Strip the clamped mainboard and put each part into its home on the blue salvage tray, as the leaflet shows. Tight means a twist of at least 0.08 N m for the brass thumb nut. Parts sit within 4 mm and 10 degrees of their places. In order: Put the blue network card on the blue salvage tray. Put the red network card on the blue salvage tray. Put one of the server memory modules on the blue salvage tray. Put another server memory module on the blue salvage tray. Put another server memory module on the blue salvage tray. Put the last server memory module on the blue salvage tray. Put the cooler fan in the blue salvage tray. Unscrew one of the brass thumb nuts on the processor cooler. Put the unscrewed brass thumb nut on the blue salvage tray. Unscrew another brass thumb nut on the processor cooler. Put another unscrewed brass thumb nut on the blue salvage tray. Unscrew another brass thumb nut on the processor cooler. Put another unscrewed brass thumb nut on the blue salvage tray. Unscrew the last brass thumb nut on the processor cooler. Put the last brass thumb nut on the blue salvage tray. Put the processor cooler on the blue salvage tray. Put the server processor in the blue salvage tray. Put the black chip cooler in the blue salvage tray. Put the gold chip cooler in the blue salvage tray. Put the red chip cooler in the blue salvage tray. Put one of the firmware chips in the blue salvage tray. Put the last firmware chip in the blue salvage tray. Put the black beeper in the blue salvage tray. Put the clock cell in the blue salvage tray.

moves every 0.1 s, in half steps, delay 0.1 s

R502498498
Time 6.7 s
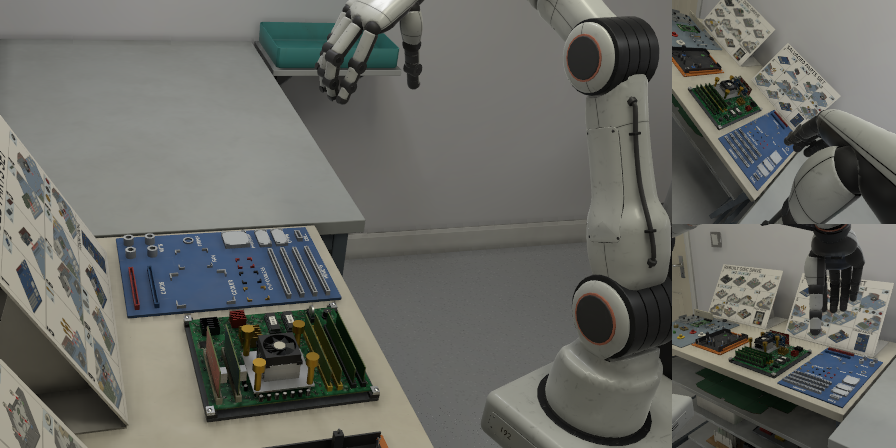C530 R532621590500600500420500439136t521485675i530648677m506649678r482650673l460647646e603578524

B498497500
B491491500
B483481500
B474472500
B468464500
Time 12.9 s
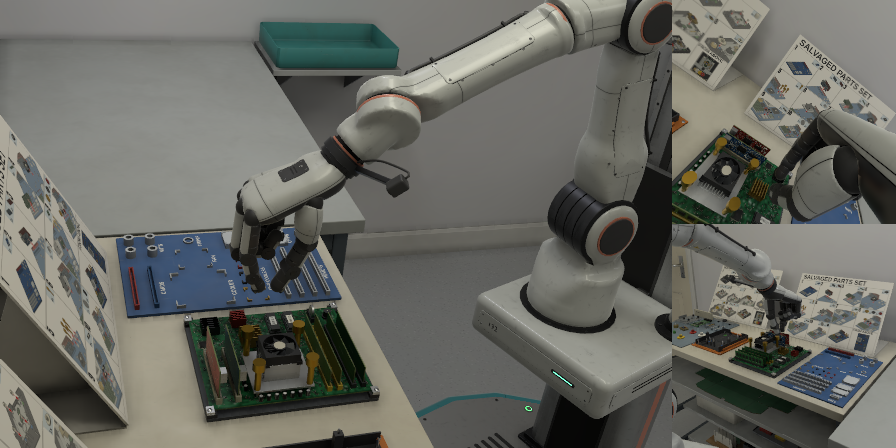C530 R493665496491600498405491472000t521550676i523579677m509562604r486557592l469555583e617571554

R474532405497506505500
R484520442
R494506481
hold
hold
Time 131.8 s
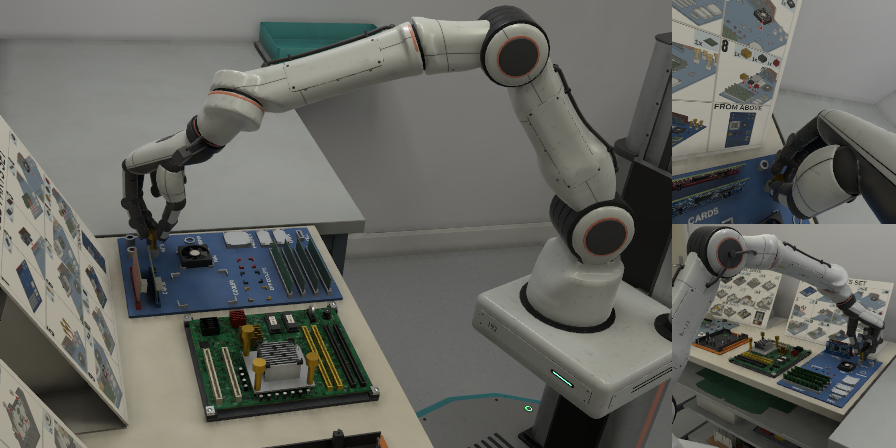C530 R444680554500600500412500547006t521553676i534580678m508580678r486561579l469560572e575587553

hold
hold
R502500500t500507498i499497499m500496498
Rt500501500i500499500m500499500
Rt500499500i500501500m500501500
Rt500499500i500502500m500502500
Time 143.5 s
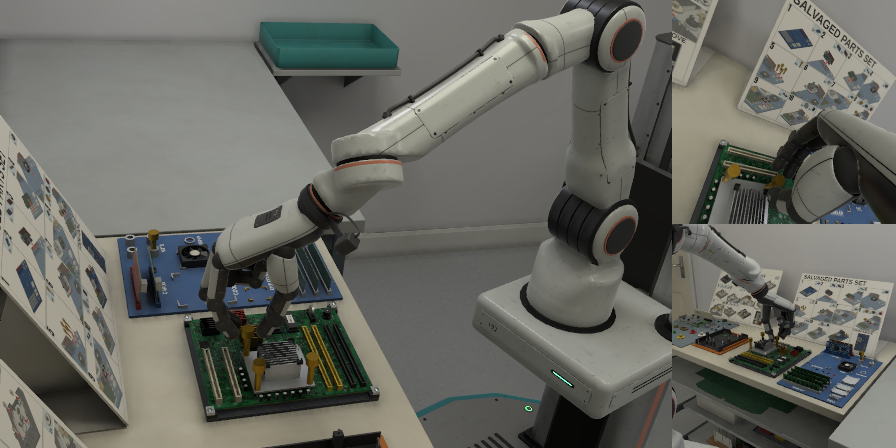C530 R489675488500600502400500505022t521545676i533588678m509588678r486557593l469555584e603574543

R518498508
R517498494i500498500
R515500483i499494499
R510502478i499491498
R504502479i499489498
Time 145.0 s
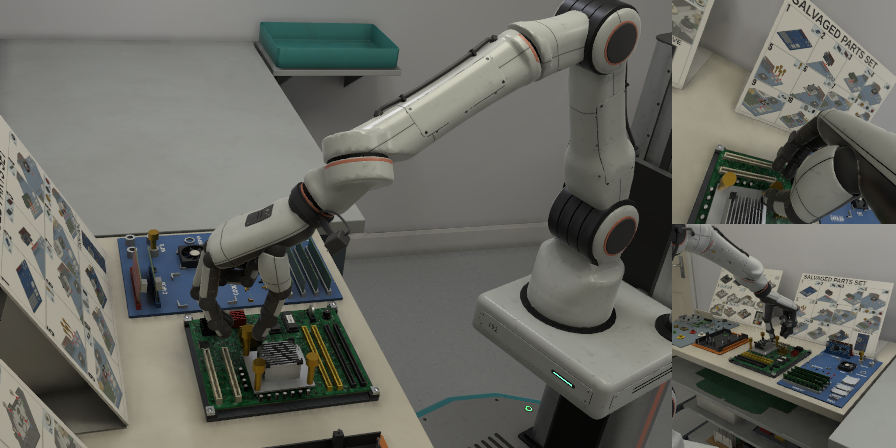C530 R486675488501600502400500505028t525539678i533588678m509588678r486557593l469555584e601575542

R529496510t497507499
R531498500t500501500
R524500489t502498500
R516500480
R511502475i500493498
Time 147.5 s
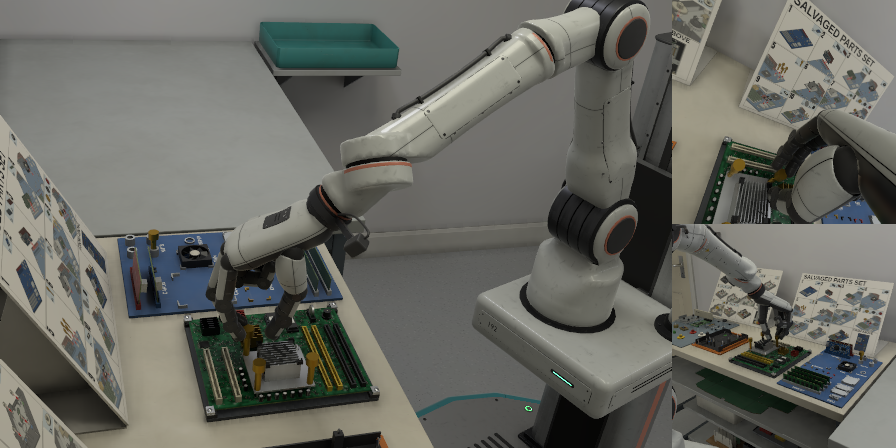C530 R491675486500600502400500505024t521545676i534587678m509592678r486557593l469555584e604574543

R467500499i500502501
R474498514i500504501
R490498520m500501500
R498496527
R502498528t496503499
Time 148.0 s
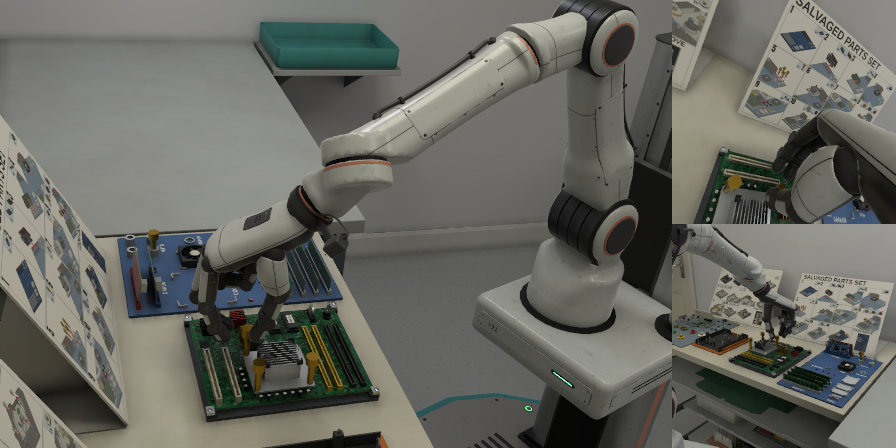C530 R486675485501600502400501505024t525542677i533587678m509587678r486557593l469555584e600576541

R510498527t494505499
R519498523t494508498
R529498510t497506499
R533498499t500501500
R526500488t502499500
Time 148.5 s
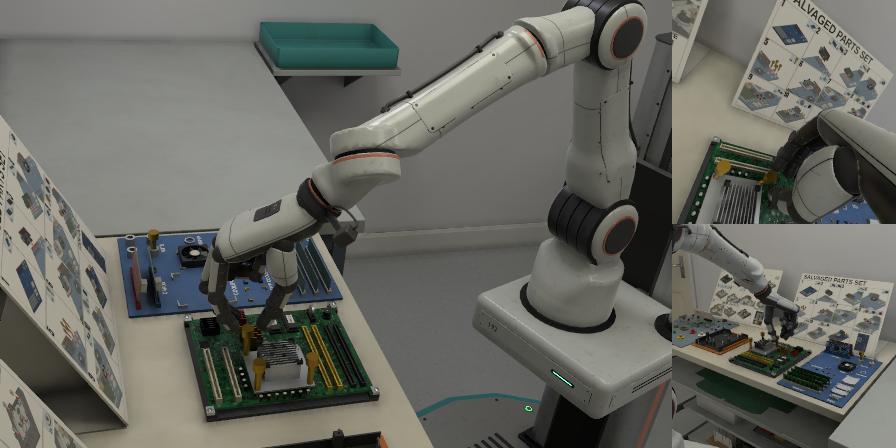C530 R489675491500600501400500505020t519546676i533588678m509588678r486557593l469555584e605574544

R516500480i500496499
R509502476t501499500i500492498
R505502476i499490498
R495500478i499490498
R487500478i499492498m501497500
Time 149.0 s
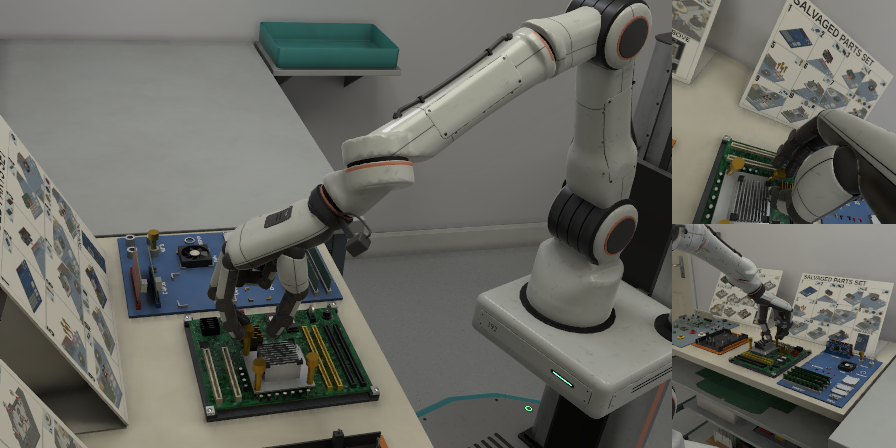C530 R492675487500600502400500505024t521545676i535591679m508591678r486557593l469555584e605574543

R477502487i499497499
R467500499i500502501m501494499
R474498512i500504501m500497499
R490498520m499500500
R497498527
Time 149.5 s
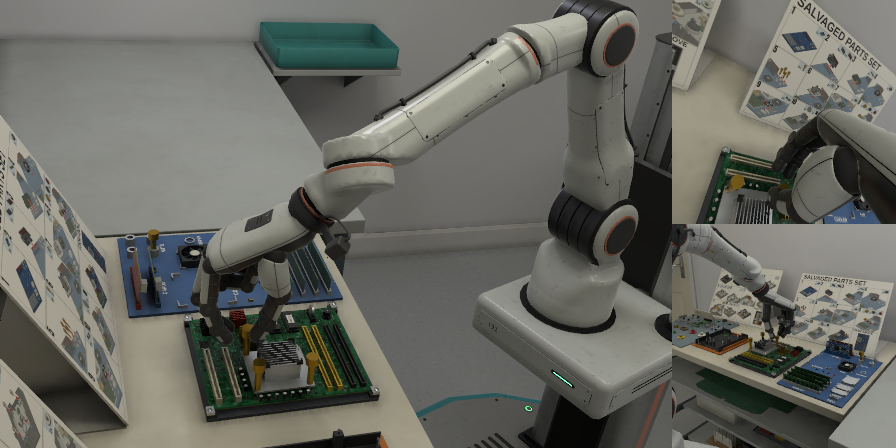C530 R486675484501600502400501505022t522543677i533586678m509587678r486557593l469555584e600576540

R500498529m500502500
R510500527t495505499
R521498522t495508499
R529498510t497506499
R531498500t500501500
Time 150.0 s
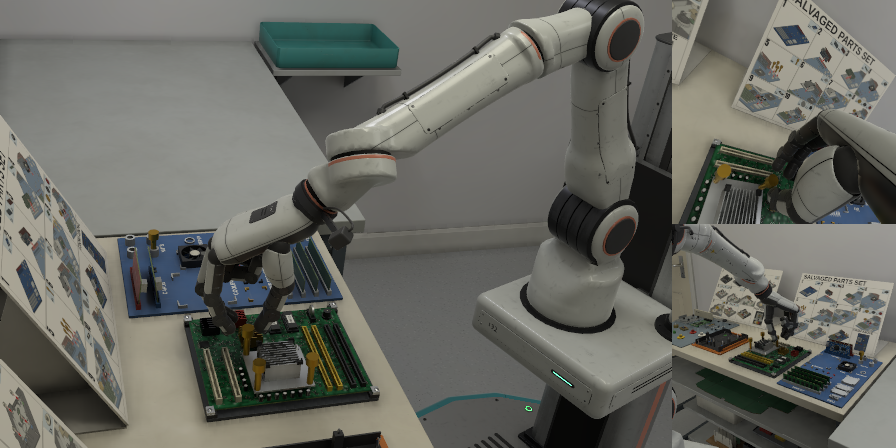C530 R488675490501600502400501505022t521545676i533588678m509588678r486557593l469555584e603574544

R524500489t501498500
R516500480t502498500
R511502475i500492498
R506502478i499490498
R495500478i499490498m500499500
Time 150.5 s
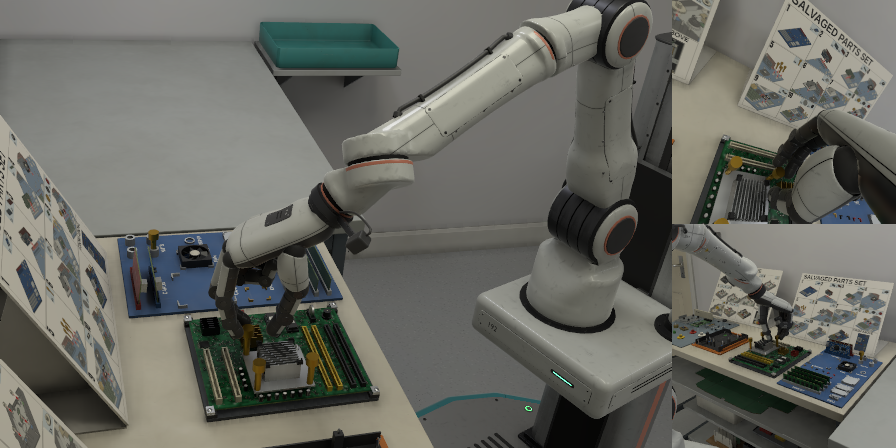C530 R492675487500600502400500505026t521545676i535594679m509589678r486557593l469555584e606574544

R489500478i498492498m500497500
R488502492i499497499m501495499
R489500508i500502501m500494499
R495498515i501504501
R499498515m500497499
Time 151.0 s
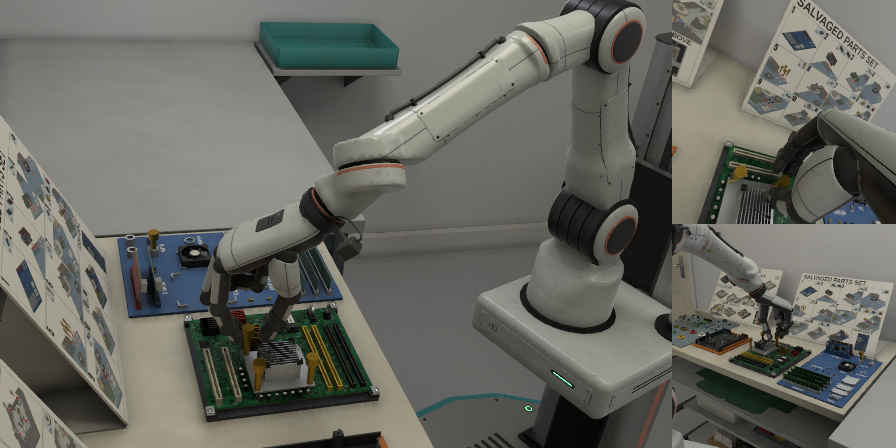C530 R489675485501600502400501505020t521545676i533585677m509589678r486557593l469555584e603575542

R500498510m500500499
Rm500502500
hold
hold
R504498511
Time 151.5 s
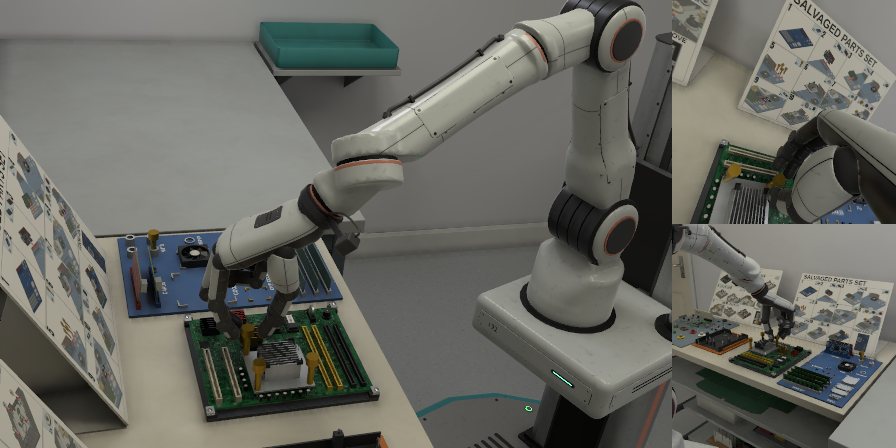C530 R489675487501600502400500505022t521545676i534588678m509588678r486557593l469555584e603575543

R507498523
R514496519
R520498508
R519500494
R513500483i499494499
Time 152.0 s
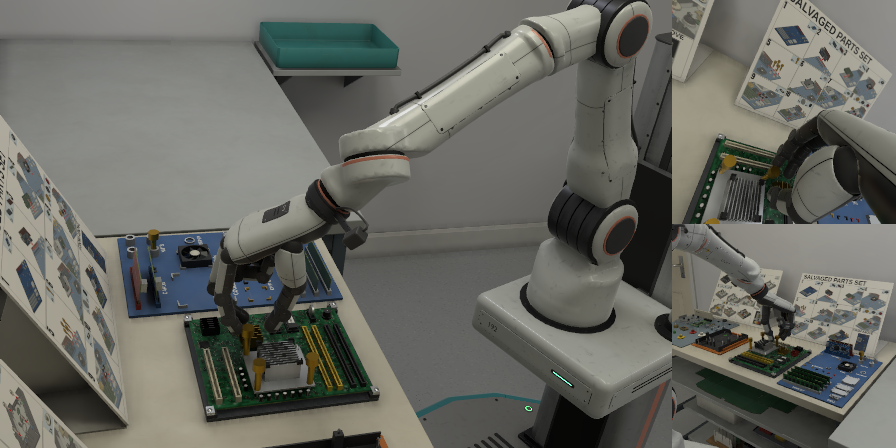C530 R491674490500600501400500505025t521545676i535594679m509588678r486557593l469555584e606574545

R510502478i498491498
R504502479i498489497
R495500478i498489497
R489500476i498490498m501497500
R476500485
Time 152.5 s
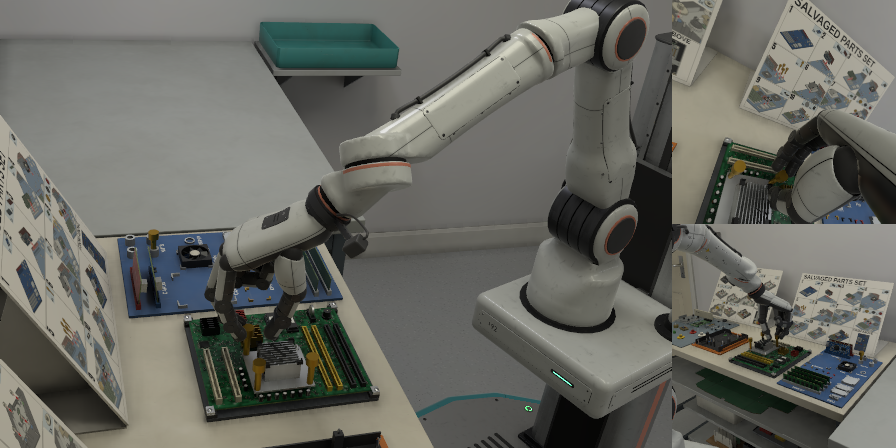C530 R491675485500600502400500505023t521545676i533585677m508592679r486557593l469555584e604574543

R467500499i501503501m501494498
R474498514i501505501
R490498520i501505501m500500499
R499496525t499501500m499501500
R502498528t496503500
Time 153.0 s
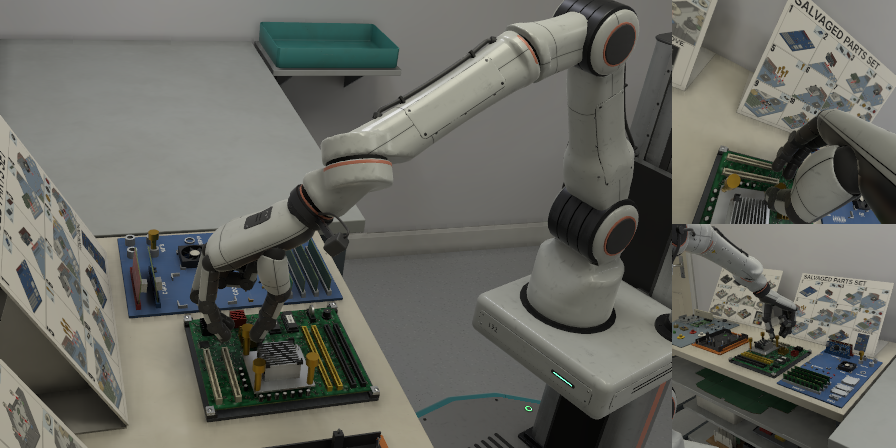C530 R486675486501600502400501505024t525542677i533587678m510587677r486557593l469555584e600576541

R510498527t494505499
R519500521
R529498510t498505499
R533498499t501501500
R524498489t502499500
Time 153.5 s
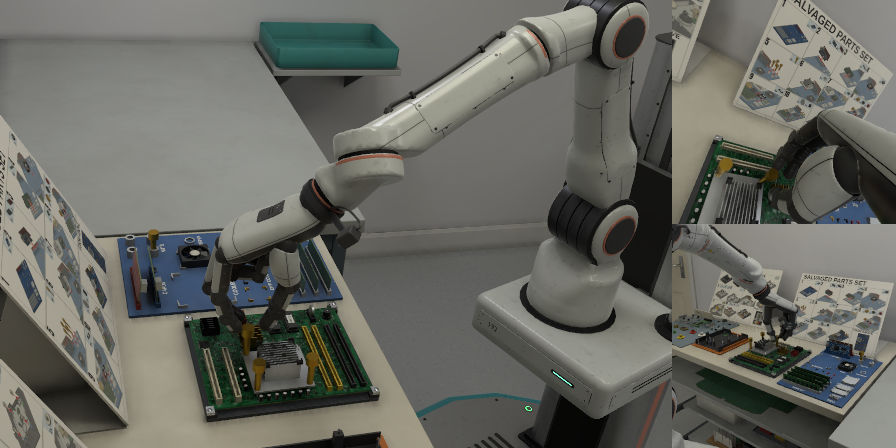C530 R490675490500600501400500505021t520546676i534590678m509588677r486557593l469555584e605574544

R516500480
R509502476i499492498
R506502478i499489498
R495500478i499489497
R487500476i499491498m501498500
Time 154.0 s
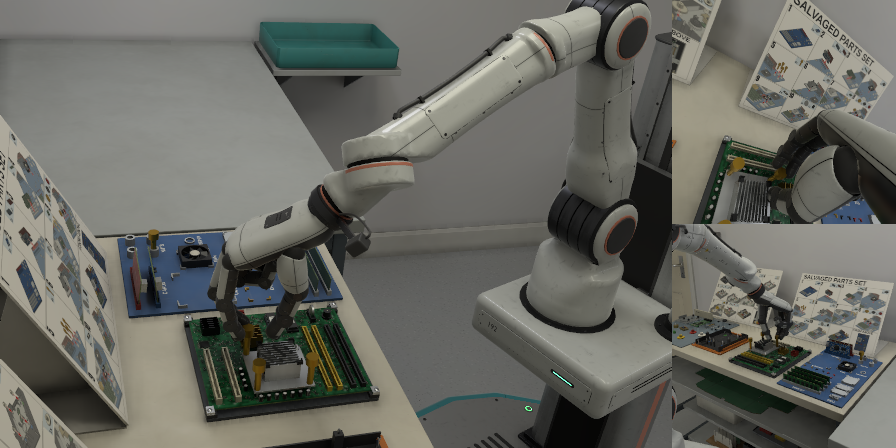C530 R492675486500600502400500505024t521545676i534590679m508591678r486557593l469555584e605574543

R476502483i499495499
R469500498i500502501m501495499
R474498514i500504501
R490496520i500504501m499500500
R499496525m500501500
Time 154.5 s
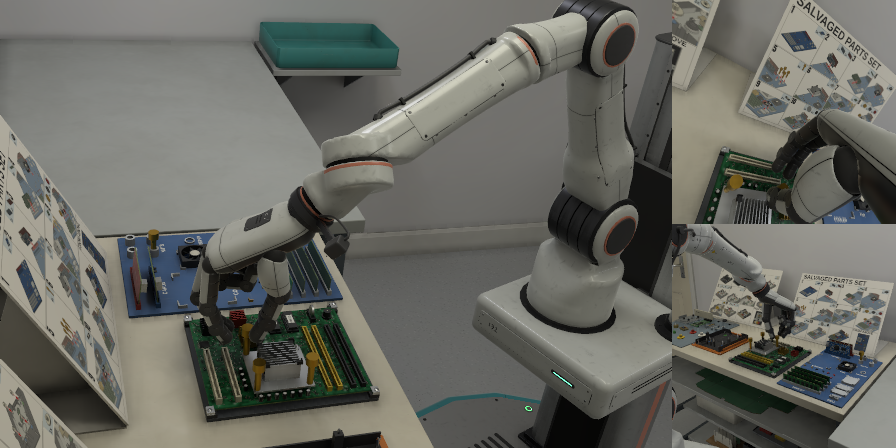C530 R486675485501600502400501505022t524543677i533586678m509587678r486557593l469555584e600576541

R502498528t496502500i500501500m500501500
R510498527t495505499
R519500521t495507499
R529498510t497505499
R533498499t500501500
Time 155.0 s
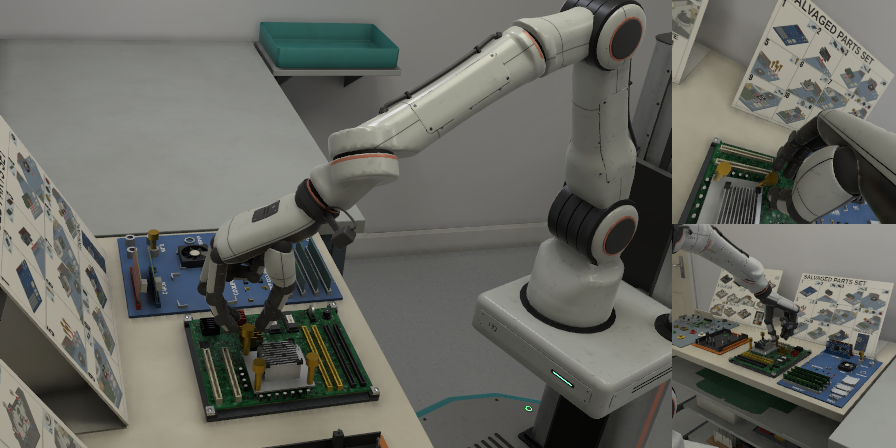C530 R488675490501600501400500505021t520546677i533588678m509588678r486557593l469555584e603574544

R524498489t501499500
R516500480t502498500
R509502476i500492498
R506502478i499489498
R495500478
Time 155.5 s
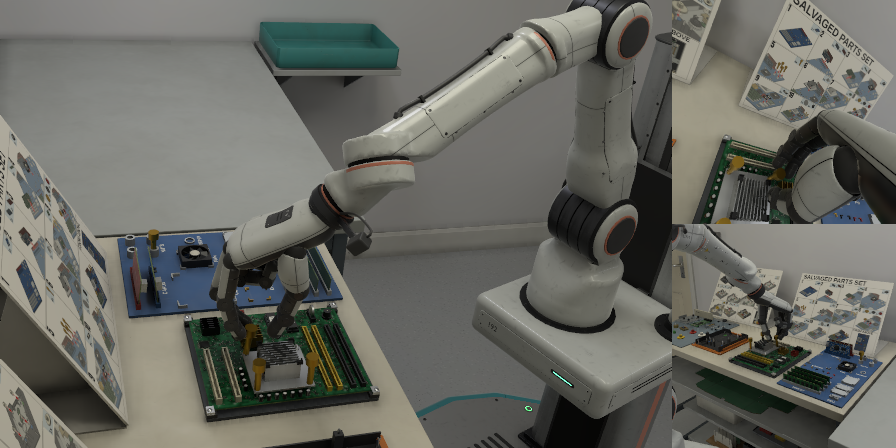C530 R492675487500600502400500505024t521545676i534590678m509589678r486557593l469555584e606574544

R488498482i499495499
R487500495
R488500513i500502500
R492498518
R497498515i500503501
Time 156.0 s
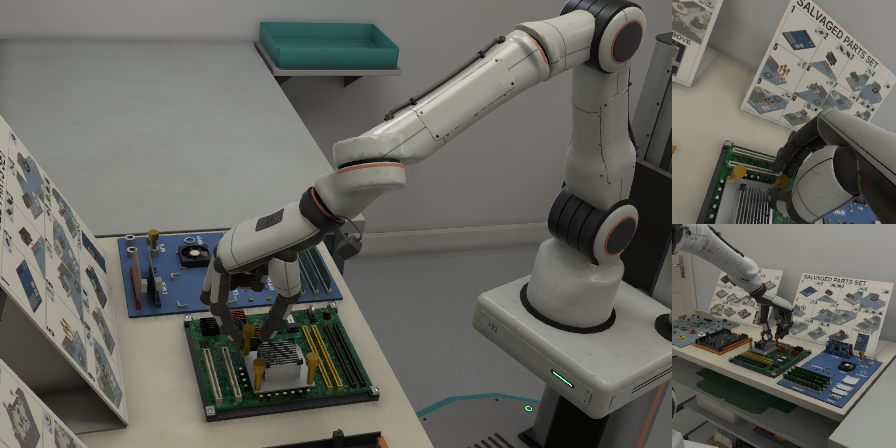C530 R489675486501600502400501505021t521545676i533586677m509588678r486557593l469555584e603575542

hold
hold
hold
R502496502t500501500i500498500m500499500
R504496501t500504500i500494500m500495500
R504496501
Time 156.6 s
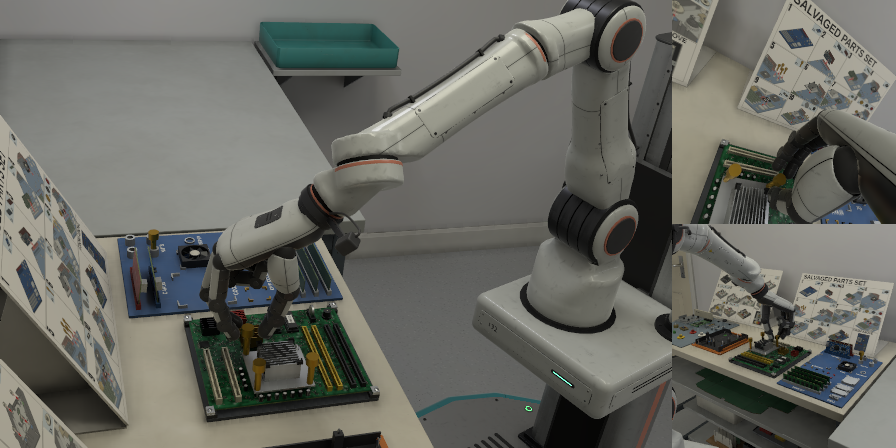C530 R489675487501600502400500505022t521545676i533588678m509588678r486557593l469555584e603575543

Rt500504500i500494499m500495500
Rt500504500i500494499m500495500
Rt500504500i500494500m500495500
R502496502t500499500i500501500m500498500
R502494502t501507498i499498499m500498499r500500499l501500499
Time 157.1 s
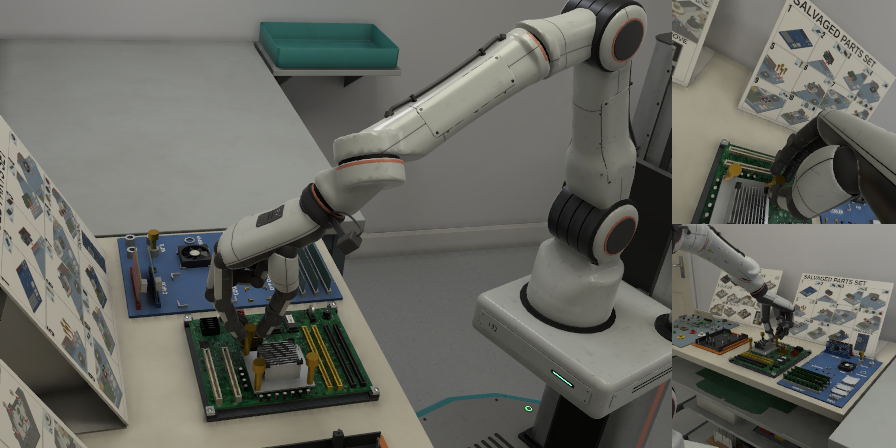C530 R489674487500600502400500505010t521549677i534580678m509581678r486557593l469555584e603575543

R500492502t502514495i499495497m499495497r500500496l501501496
R500490502t502517494i499493497m499494496
Rt501512497i499494498m499495497r500500496l501501496
Ri498492498m500494498r499500496l501501497
Rm500494498r499500496l501501497
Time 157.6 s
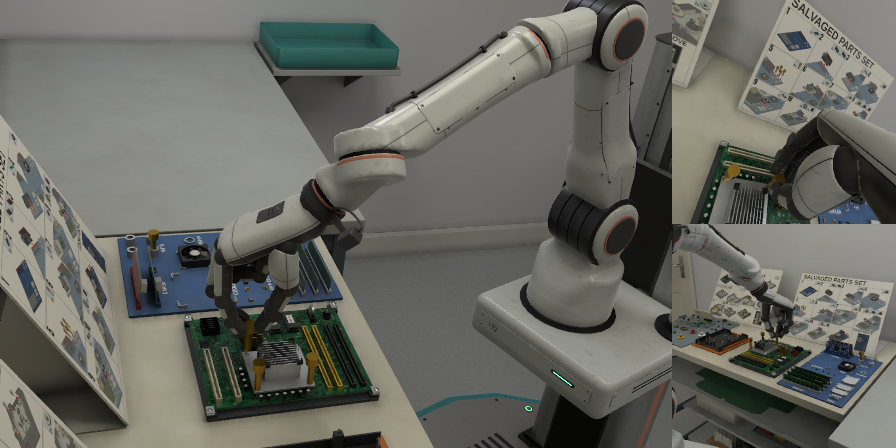C530 R489673487501600502400500505007t522552676i534581678m508580677r486557589l470556580e604574543

Rt501511496r500501496l500501497
R502494502t501513496i498492497r500501496l500501497
R502472502r500501496l500501497
R497450507m500494497r500501496l500501497
R480448533496506499500t501514496i498491497m500493497l500501497
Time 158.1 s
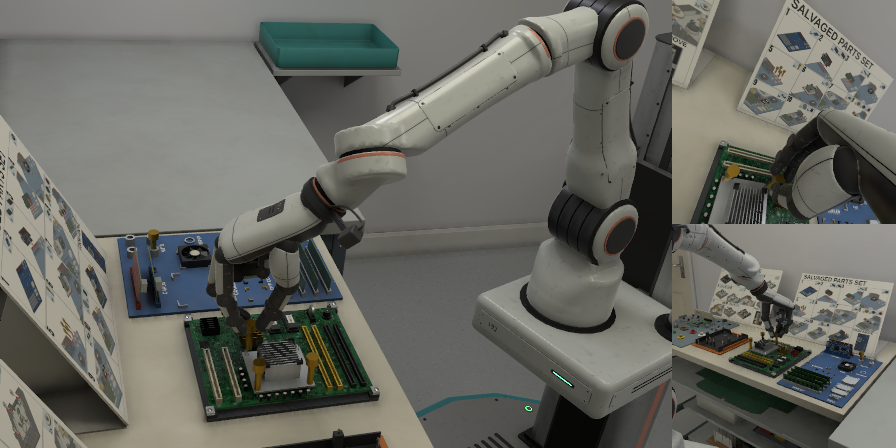C530 R489671487501600502400500505007t522551676i534580678m509580678r486558583l469558575e605574544

R459462566493512497500r499502498
R444482592491514496500t501517494i498490496
R434494606489516494500r499502499
R432498612487518495500m499492496
R432498612487518497500t501516495
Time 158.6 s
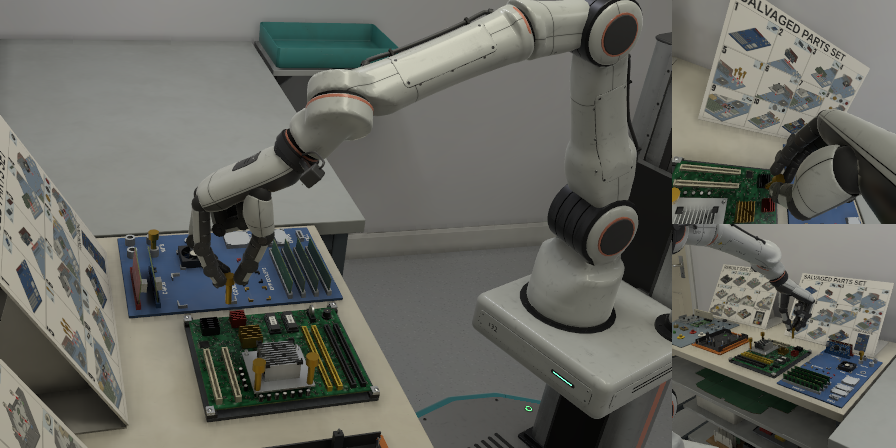C530 R478663504504600495401505514007t521552676i534580678m509580678r486560580l469559572e602574548

R434498612489518498500
R433498610489520498500
R433498610490520500500
R433500610490518500500
R433500610490518500500
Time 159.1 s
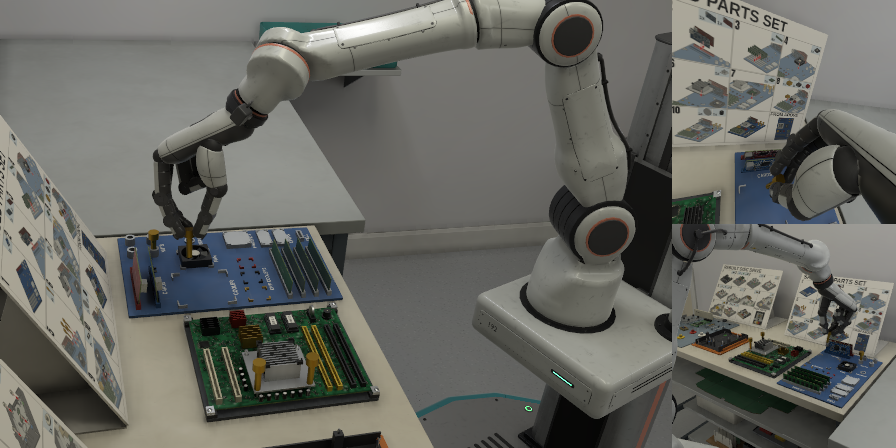C530 R460663534506598482405511530007t521552676i534580678m508580677r485561580l469559572e590578553

R435502608488518501500
R441510600490518500500
R451522586492514502500
R469542549495508503500
R491554516498504502500
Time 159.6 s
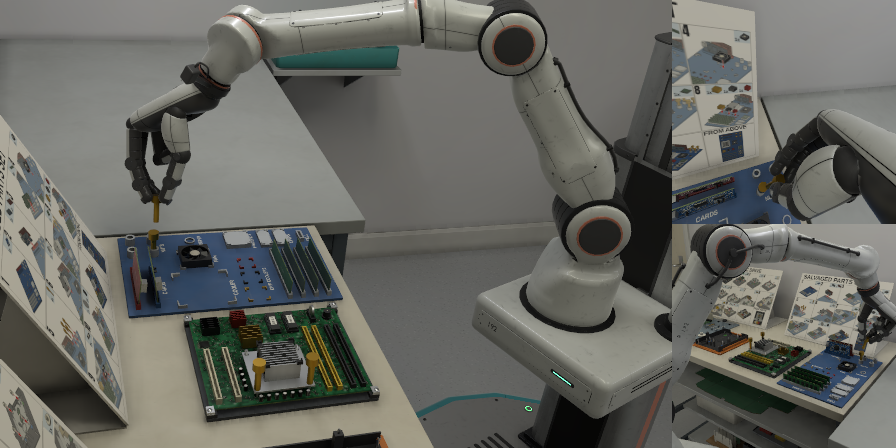C530 R443666561504595471411516542007t521552676i534580678m508580677r485561580l469559572e575587562

R502538500
hold
R504496497
hold
hold
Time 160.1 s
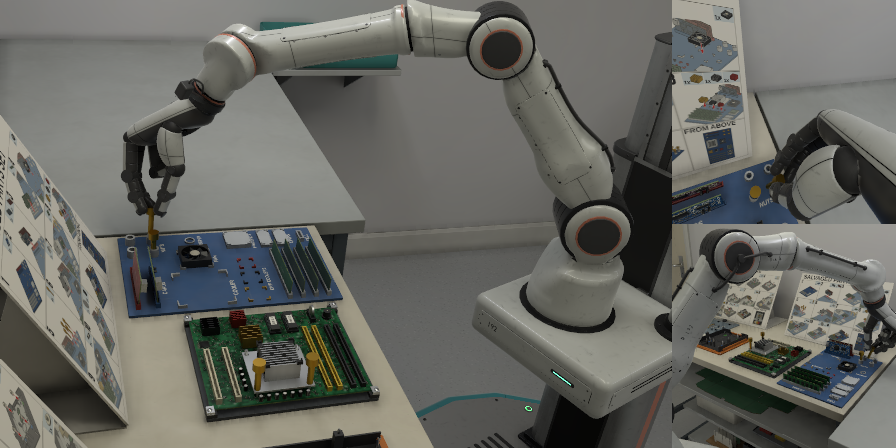C530 R442674563502595470412516544007t521552676i534580678m508580677r485561580l469559572e573588563

hold
hold
R504496497
hold
hold
hold
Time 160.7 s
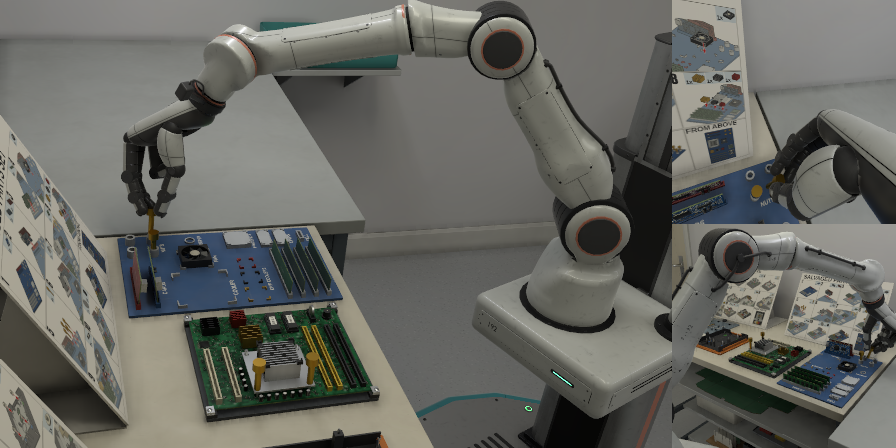C530 R442674563502595470412516544007t521552676i534580678m508580677r485561580l469559572e573588563

R502504508498500500500
R499510516498500498500
R498512521496500499500
R498510519
R501506514498500500500
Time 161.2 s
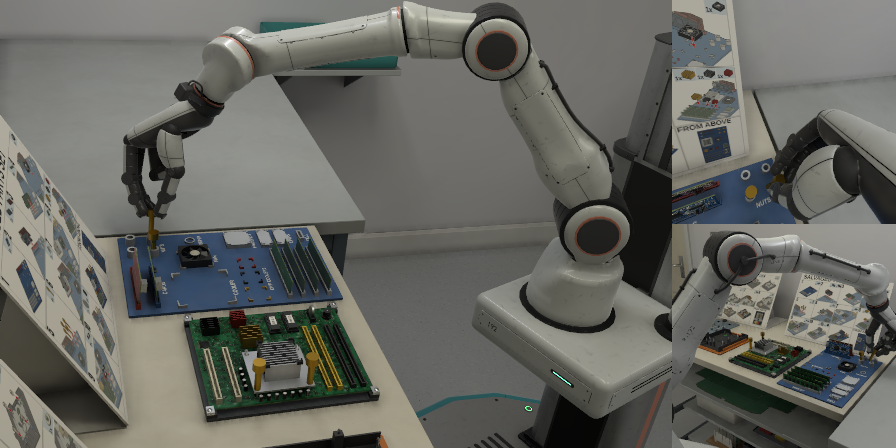C530 R441676566503595468412518543007t521552676i534580678m508580677r485561580l469559572e572589564

R501504506
R502502502504500501500
R504500497508500500500
R502498491513500501500
R502498489516500501500
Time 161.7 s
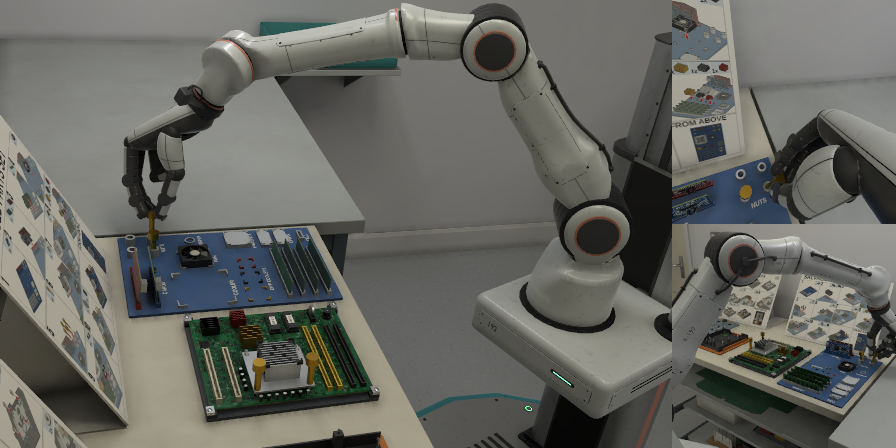C530 R441678567503596471412516544007t521552676i534580678m508580677r485561580l469559572e571590564

R503498487518500500500
R503496485521500502500
R503496487521500502500
R503496487518500500500
R503498487518500500500
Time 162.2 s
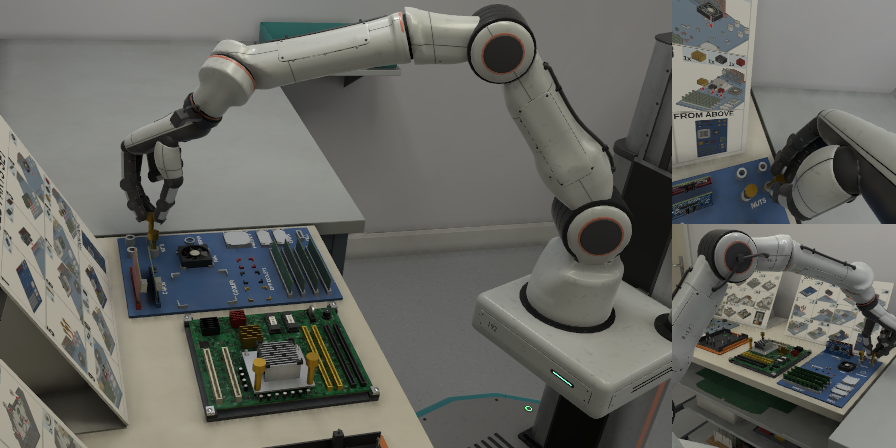C530 R441678565502599488412507546007t521552676i534580678m508580677r485561580l469559572e572589560

R501500487518500500500
R502498491
R502498498504500501500
Ri498489496m500493497
hold
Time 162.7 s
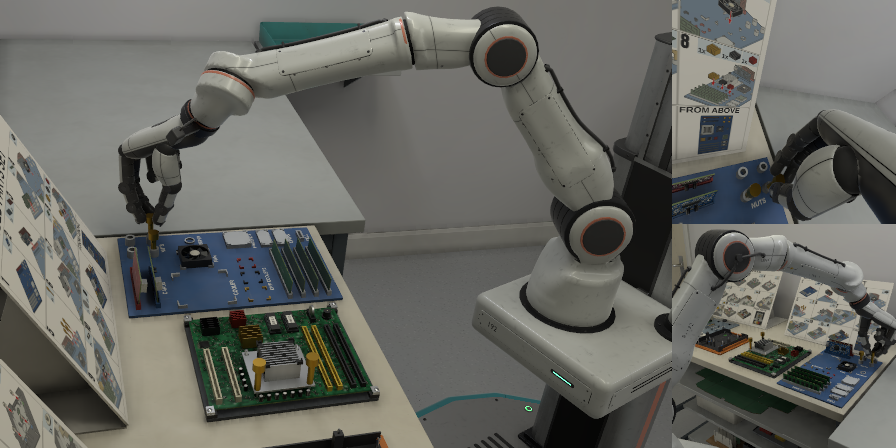C530 R441678563502600499412502547007t521552676i534580678m508580677r485561580l469559572e572589556

R504500499
R504506501
R502512502
R502510500
hold
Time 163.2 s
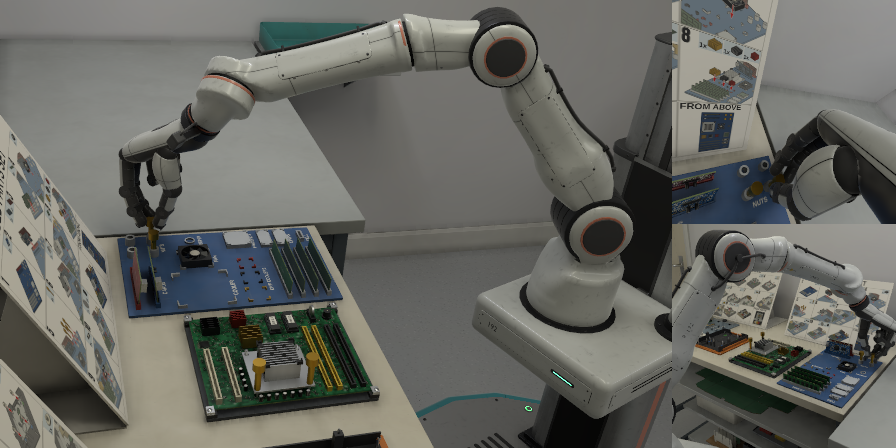C530 R441680563502600499412502547006t521552676i534579678m509580678r485561580l469559572e572589556

hold
hold
Rt501508497i498495498m500496498
Rt501500500i500499500m500499500
Rt500499500i500501500m500501500
Rt500499500i500502500m500502500
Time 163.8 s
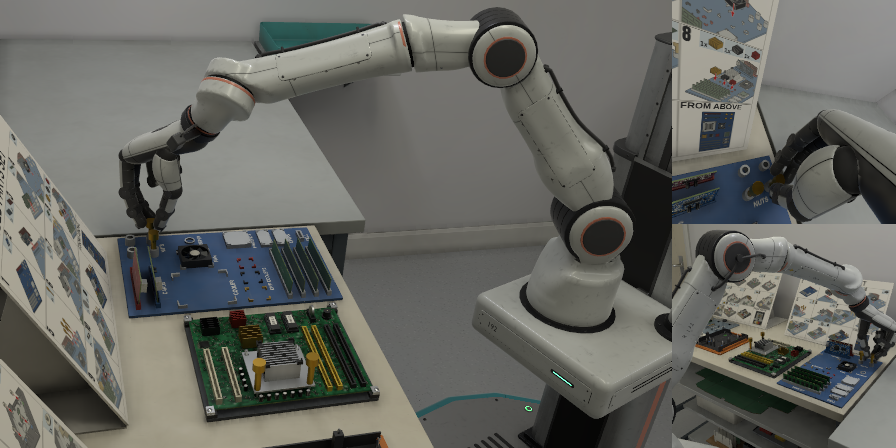C530 R441680563502600499412502547009t521550676i534580678m509580678r485561580l469559572e572589556

Rt500499500i500502500m500503500
Rt500498500i500503500m500503500
Rt500495500i500506500m500507500r500499502l501497503
Rt500496500m500505500r500497509l501496505
Rt500498500r500499507l501497508
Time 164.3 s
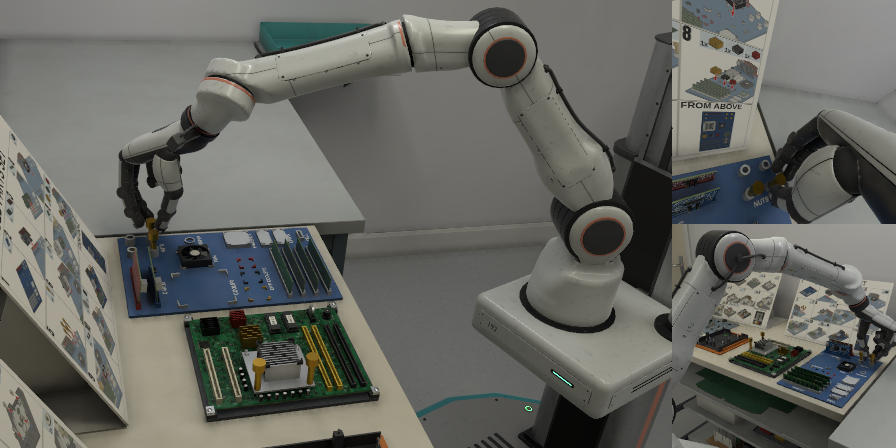C530 R441680563502600499412502547018t521546676i534585678m509586678r486560581l469558574e572589556

Rr500499504l501499507
Rr500500503l501499504
Rr500500503l501500503
Rr500500503l501500503
Rr500500503
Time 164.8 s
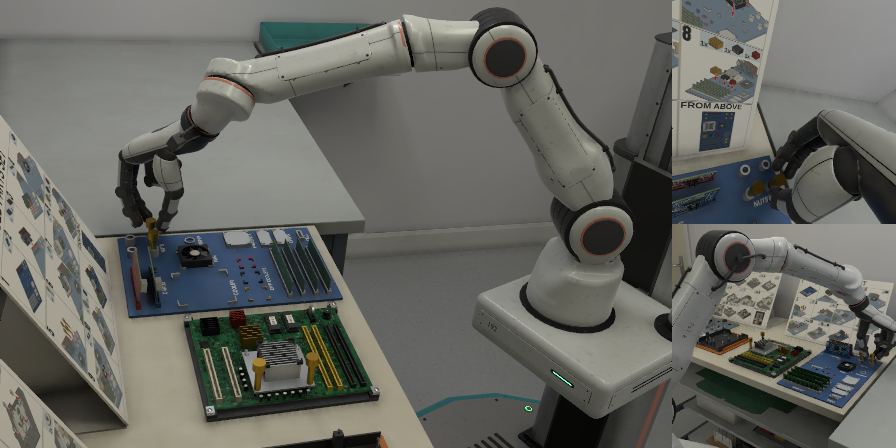C530 R441680563502600499412502547021t521545676i534587678m509588678r486558590l470555583e572589556

Rr500500503
R502488502r500499502
R502472502r500499502
R502468500
R504482499
R502496500500500498500
